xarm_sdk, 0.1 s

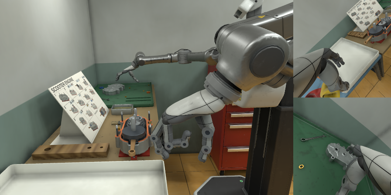R 706 -660 872, 4 0 -100, 96 -27 4, 104, tips 6 -39 115, 25 142 112, 6 142 112, -11 143 108. L 459 598 1003, 0 0 -100, -97 25 0, 58, tips 13 -14 134, 26 -88 135, 7 -88 135, -11 -44 71. Base. Camera 527 974 1243, 1 -96 -30, -100 0 -4
right.set_servo_cartesian([705.5, -659.9, 871.9, 177.7, -0.4, 74.6])
right.set_gripper_position(850)
right.move_thumb(5.7, -39.1, 115.0)
right.move_index(25.2, 142.0, 112.1)
right.move_middle(6.1, 142.1, 112.4)
right.move_ring(-11.3, 143.0, 108.3)
left.set_servo_cartesian([458.7, 597.8, 1002.9, 179.9, 0.1, -104.7])
left.set_gripper_position(477)
left.move_thumb(12.6, -13.6, 133.6)
left.move_index(26.1, -87.9, 135.5)
left.move_middle(7.3, -88.3, 135.3)
left.move_ring(-10.6, -43.7, 71.2)
base.move(0.0, 0.0, 0.0)

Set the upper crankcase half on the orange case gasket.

right.set_servo_cartesian([703.9, -658.8, 873.9, 177.6, -0.3, 74.5])
right.move_thumb(5.3, -39.3, 115.2)
right.move_index(25.3, 142.2, 112.0)
right.move_middle(6.0, 142.3, 112.3)
right.move_ring(-11.7, 142.3, 108.5)
left.set_servo_cartesian([456.9, 599.1, 1002.9, 180.0, 0.0, -104.7])
left.set_gripper_position(481)
left.move_thumb(12.7, -13.3, 133.4)
left.move_index(26.1, -88.1, 135.5)
left.move_middle(7.3, -88.9, 135.3)
left.move_ring(-10.5, -43.7, 71.3)
base.move(8.9, -4.5, 0.0)
